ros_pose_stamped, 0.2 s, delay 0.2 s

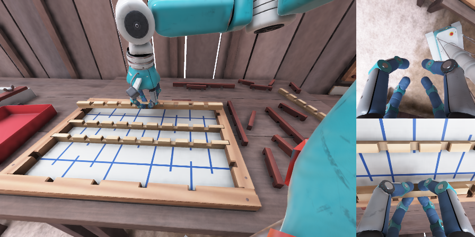R 464 -231 63, 18 -9 -98, 98 -1 18, 14, tips 0 -13 121, 14 0 122, 0 14 122, -14 0 121. L 389 303 226, -1 0 -100, 41 -91 0, 31, tips 0 22 123, 22 0 123, 0 -22 123, -22 0 123. Base. Head -43 38. Camera 140 -59 277, 58 -54 -61, -68 -73 0
right_pose: {position: {x: 0.4636, y: -0.2313, z: 0.0634}, orientation: {x: 0.710, y: 0.697, z: 0.033, w: 0.093}}
right_gripper: {position: 0.0138}
right_thumb: {thumb_x: 0.0000, thumb_y: -0.0134, thumb_z: 0.1214}
right_index: {index_x: 0.0143, index_y: 0.0000, index_z: 0.1225}
right_middle: {middle_x: 0.0000, middle_y: 0.0138, middle_z: 0.1219}
right_ring: {ring_x: -0.0139, ring_y: 0.0000, ring_z: 0.1213}
left_pose: {position: {x: 0.3890, y: 0.3030, z: 0.2263}, orientation: {x: -0.978, y: -0.209, z: 0.005, w: 0.000}}
left_gripper: {position: 0.0310}
left_thumb: {thumb_x: 0.0000, thumb_y: 0.0223, thumb_z: 0.1232}
left_index: {index_x: 0.0225, index_y: 0.0000, index_z: 0.1230}
left_middle: {middle_x: 0.0000, middle_y: -0.0221, middle_z: 0.1230}
left_ring: {ring_x: -0.0222, ring_y: 0.0000, ring_z: 0.1229}
base: {forward: 0.0000, left: 0.0000, turn_left: 0.000}
head: {pan: -0.752, tilt: 0.658}

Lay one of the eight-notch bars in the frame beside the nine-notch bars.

right_pose: {position: {x: 0.4658, y: -0.2347, z: 0.0560}, orientation: {x: 0.711, y: 0.699, z: 0.047, w: 0.065}}
right_gripper: {position: 0.0000}
right_thumb: {thumb_x: 0.0000, thumb_y: 0.0076, thumb_z: 0.1065}
right_index: {index_x: -0.0192, index_y: 0.0000, index_z: 0.0950}
right_middle: {middle_x: 0.0010, middle_y: -0.0172, middle_z: 0.0979}
right_ring: {ring_x: 0.0162, ring_y: 0.0000, ring_z: 0.0993}
left_pose: {position: {x: 0.3890, y: 0.3029, z: 0.2263}, orientation: {x: -0.978, y: -0.209, z: 0.005, w: 0.000}}
left_gripper: {position: 0.0313}
left_thumb: {thumb_x: 0.0000, thumb_y: 0.0232, thumb_z: 0.1226}
left_index: {index_x: 0.0228, index_y: 0.0000, index_z: 0.1227}
left_middle: {middle_x: 0.0000, middle_y: -0.0223, middle_z: 0.1227}
left_ring: {ring_x: -0.0222, ring_y: 0.0000, ring_z: 0.1226}
